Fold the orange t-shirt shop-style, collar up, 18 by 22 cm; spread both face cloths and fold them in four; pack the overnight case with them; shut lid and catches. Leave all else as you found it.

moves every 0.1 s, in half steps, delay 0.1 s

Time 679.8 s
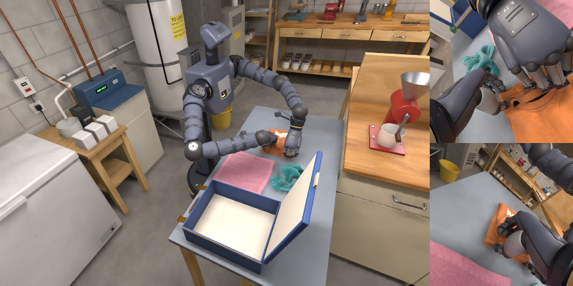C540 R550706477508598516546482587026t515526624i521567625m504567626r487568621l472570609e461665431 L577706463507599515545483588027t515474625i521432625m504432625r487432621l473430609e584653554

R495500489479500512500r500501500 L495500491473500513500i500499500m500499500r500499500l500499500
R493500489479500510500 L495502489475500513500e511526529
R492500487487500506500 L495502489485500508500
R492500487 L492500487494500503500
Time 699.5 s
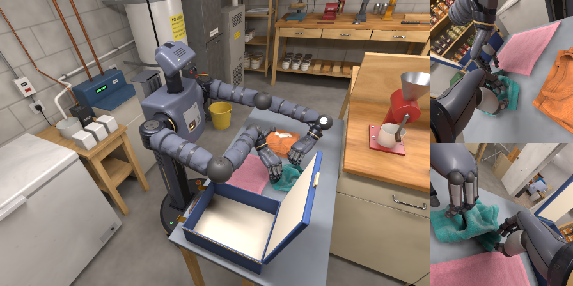C540 R550703422509598485553483417019t515530625i521564625m504564625r487564621l472566610e489649383 L579703443485599492586517549019t515470624i521436625m504436625r487436621l472434609e548652502

R500530498 L502528502
R500528500 L500528502
R500520500 L500522502
R500514500 L500514500
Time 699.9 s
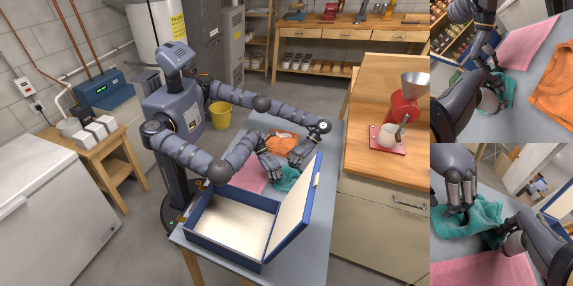C540 R550708422509598485553483417019t515530625i521564625m504564625r487564621l472566610e488651384 L579708443485599491586517549019t515470624i521436625m504437625r487436621l472434609e546653499

R500510500 L500510500
R500510500t500499500i500501500m500501500r500501500l500502500 L500510500t500501500i500498500m500498500r500498500l500498500
R500506498t500498500 L500506500
R502504496502500502500t500496500i500503500m500503500r500503500l500503500 L498502498502500498500t500503500i500497500m500497500r500496500l500497500
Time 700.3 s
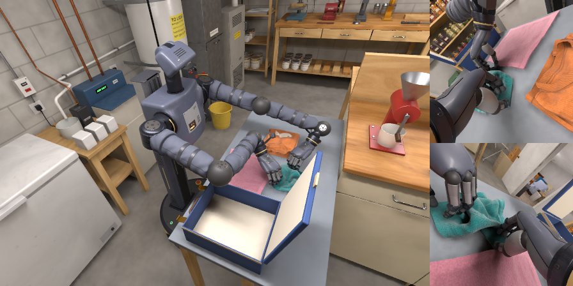C540 R550711422509598485553483417019t515530624i521564625m504564625r487564621l472567610e488653384 L579711443485599491586517549019t515470624i521436625m504436625r487436621l472434609e545654496

L496502496t500504501
R504504496502500504500t500494500i500503500m500503500r500503500l500503500 L496502498502500498500t500505501i500497500m500497500r500495501l500497500
R502504496504500504500t500494500 L496502498502500498500t500505501
R501502494t500492500i500503500m500503500r500503500l500503500 L496502498502500498500t500506500i500497500m500497500r500495501l500497500
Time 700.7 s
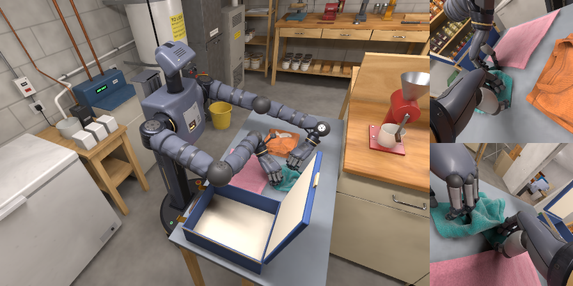C540 R550711422508599487553485417024t515528624i521567625m504567625r487567621l472570610e488653384 L578711443487599492586515549025t515473624i521433625m504433625r487432621l472431609e546655500

R502502496502500502500 L496502496502500498500t500506500
R504502496504500502500t500493501 L498504498502500496500
R502504496506500503500t500495501 L498504498503500494500t500504500r501499500
R502506498509500505500 L498504498505500491500
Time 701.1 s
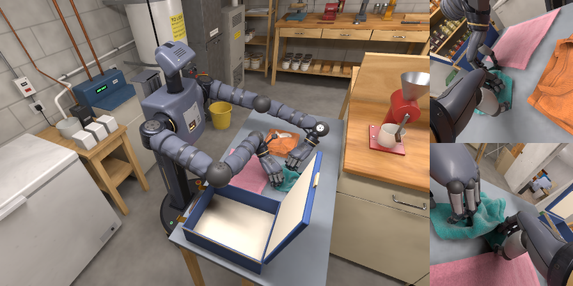C540 R551711421507599490553488416032t515523624i521569625m504569625r487570621l472572610e487653383 L578711442489599494586512549031t515477624i521430625m504431625r487428622l472428609e548655504

R502506498511500507500t500501500i500498500r500494500l500494500e495496493 L498506500507500489500t500503501r500500499
R502506498511500507500t501507499i500496499m500498500 L500506500507500489500t500499500i500501500r500502500l500501500
Rt501508499i500496499 Lt500497500i500502500r499507500l500506500
Ri500497499 Lt501492499i500504499m500502500r500507500
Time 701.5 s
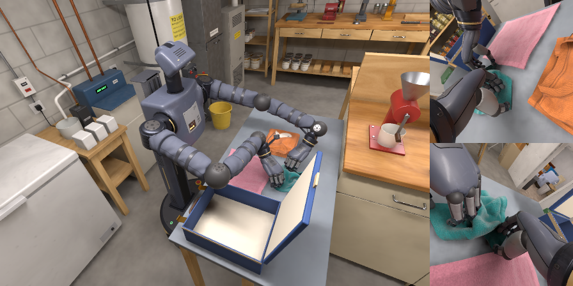C540 R551711421502600497554497416028t515525624i521567625m504569625r487565622l472567610e486653381 L577711442497600498587503549032t515478624i521431625m504431625r488429622l472428609e549655507

R500504498498500500500t500505500i500497500m500498500r500498500l500498500 L502506502500500502500t501492499i500504499r500506500
Rt500504500m500498500 L502506502498500502500t500493499i500504499m500503500r500504500l500502500
R500502500498500498500i500497500m500498500r500498500l500497500 L502504502498500502500t500495499i500503500r500504500l500502500
R500502500496500498500t500504500i500497500m500497500r500497500l500497500 L502504502500500502500i500503500m500502500l500502500
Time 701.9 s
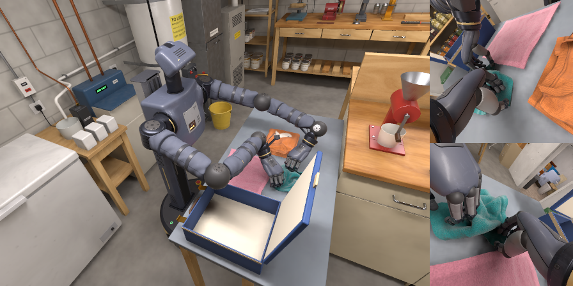C540 R551712421502600497554496416019t516532623i521564625m504566625r487563622l472565610e486653381 L577711442496600497587505549020t516470623i521435624m504433625r487435622l472434609e549655507

Rm500497500r500497500l500497500 L502504500500500504500t500497499m500502500r500504500l500503500
R502504500498500498500i500498500m500497500r500497500l500497500 Li500502500m500502500
Ri500498500m500497500r500497500l500497500 Lt500498500i500502500m500502500r500503500l500502500
R500502500498500498500t499500500 L500504502500500502500
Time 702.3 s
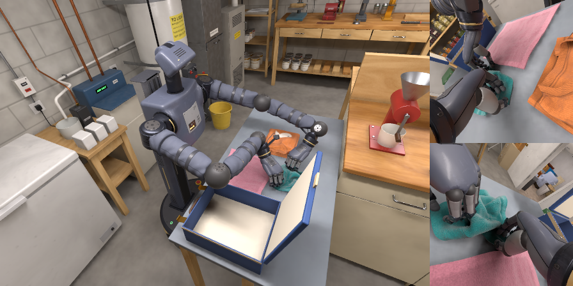C540 R551712420503600495553494416013t516534623i521561625m504564625r487560622l472562610e486653382 L577711442495600496587507549015t516467622i521437624m504436624r487438622l472437609e549655506

Rt500498500i500500501m500499500r501500500l501500500 Lt500498500i500502500m500502500r500502500l500501500
R502504500498500498500t499497500i500502500r500503500l500504500 L502504502500498502500t500498500i500502500r500503500l500502500
Rt499496501i500503500m500501500r500505500l500505500 L502504502500498502500t500498500
R500504502498500500500i500501500r500502500l500502500 L502504502498500504500t500498499i500502499m500502500r500503500l500502500
